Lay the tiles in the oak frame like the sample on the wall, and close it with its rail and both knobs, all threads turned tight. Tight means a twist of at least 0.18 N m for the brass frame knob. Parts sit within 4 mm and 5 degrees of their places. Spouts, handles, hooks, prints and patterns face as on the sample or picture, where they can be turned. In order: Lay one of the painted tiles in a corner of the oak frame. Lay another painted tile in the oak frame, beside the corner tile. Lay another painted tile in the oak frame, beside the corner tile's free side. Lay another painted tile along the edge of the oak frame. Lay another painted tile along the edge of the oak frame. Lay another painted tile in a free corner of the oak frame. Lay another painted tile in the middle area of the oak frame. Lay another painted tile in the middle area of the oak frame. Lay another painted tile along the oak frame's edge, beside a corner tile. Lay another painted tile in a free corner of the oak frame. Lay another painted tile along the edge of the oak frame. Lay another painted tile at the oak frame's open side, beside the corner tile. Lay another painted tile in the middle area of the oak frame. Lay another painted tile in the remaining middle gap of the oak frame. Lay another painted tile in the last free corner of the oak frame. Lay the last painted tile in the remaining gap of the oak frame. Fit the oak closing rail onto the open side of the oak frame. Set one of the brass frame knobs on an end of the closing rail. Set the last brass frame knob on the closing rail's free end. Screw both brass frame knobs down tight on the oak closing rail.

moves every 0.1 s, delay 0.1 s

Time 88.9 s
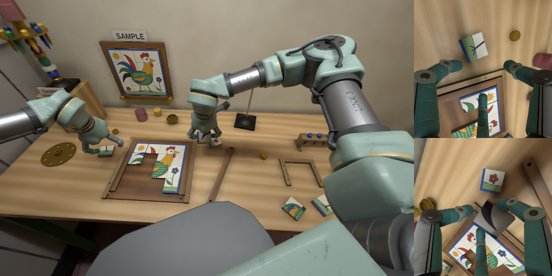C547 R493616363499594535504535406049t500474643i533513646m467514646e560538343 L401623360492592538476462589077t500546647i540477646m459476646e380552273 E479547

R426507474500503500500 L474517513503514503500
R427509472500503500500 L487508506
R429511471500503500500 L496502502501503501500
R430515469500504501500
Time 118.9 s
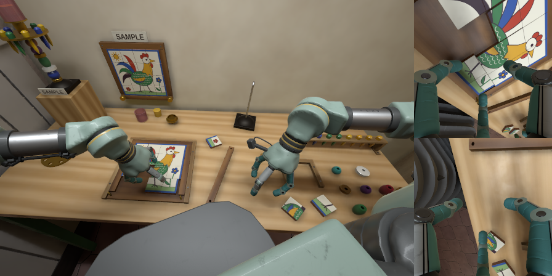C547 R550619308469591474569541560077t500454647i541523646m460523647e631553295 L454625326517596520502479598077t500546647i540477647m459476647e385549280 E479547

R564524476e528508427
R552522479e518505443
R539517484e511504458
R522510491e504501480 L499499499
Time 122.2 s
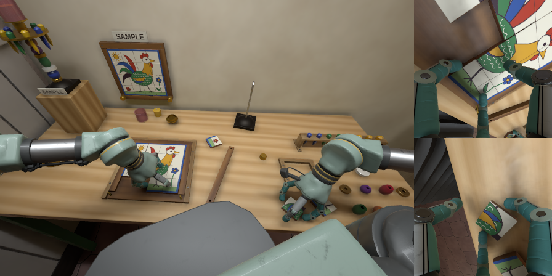C547 R569636298469591473569541560077t500454647i541523646m460523647e639556275 L458633326517596520502479598077t500546647i541476647m459476647e388554283 E479547

L496489499
Rm499501500 L494483499
L494478500
L495478499
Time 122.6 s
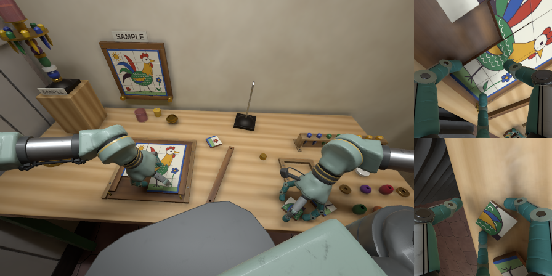C547 R569636298469591473569541560077t500454647i541523646m460523647e639556275 L457629326517596520502479598077t500546647i540476647m459476647e387551282 E479547

L497485499
hold
hold
hold
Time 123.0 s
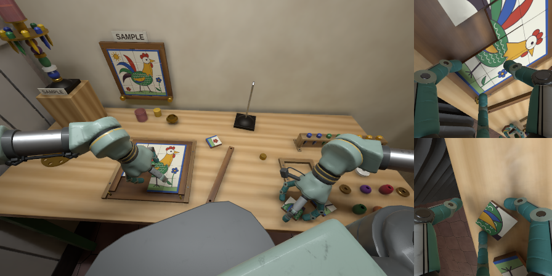C547 R569636298469591473569541560077t500454647i541523646m460523647e639556275 L456625326517596520502479598077t500546647i540476647m459476647e386549281 E479547

R499500499t500508500i493496500m506497500 L493497498501504500500
R499501499t500512500i490494500m510494500 L486494497503509501500
R499502498t500512500i490494500m510494500 L476490496507517502500
Rt500502500i497498500m503499500 L470488496510524502500
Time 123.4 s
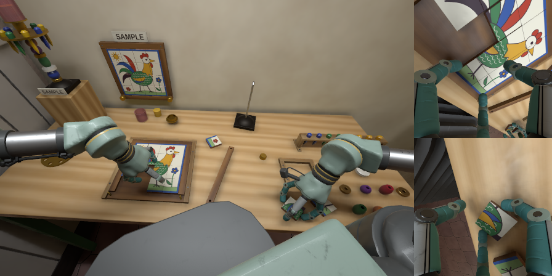C547 R569636299469591473569541560060t500464647i534519647m466518647e639556275 L452624325518596521511477597077t500546647i540476647m459476647e383548278 E479547

Rt500503498i494497498m507498498 L465488498512531501500
R499497499t500506497i488494496m512495496 L463490501513535500500e471493463
R499488501500503500500t500510497i485493496m515493496e500501497 L462492506514536499500
R496477506500507500500i485494496e500501496 L463493510514537498500
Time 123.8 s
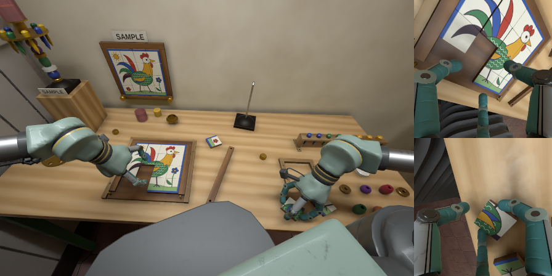C547 R569636299469591474569541560053t500470644i533515646m467516646e639556275 L440620326527593526546463581077t500546647i540476647m459476647e374545266 E479547

R488470520500517500500e500503500 L464495513513535497500
R478468535500526499500t500501500e497502515 L466496514512534495500
R470469551500536499500 L464498518511531495500
R464471561500543499500 L459500524510528495500
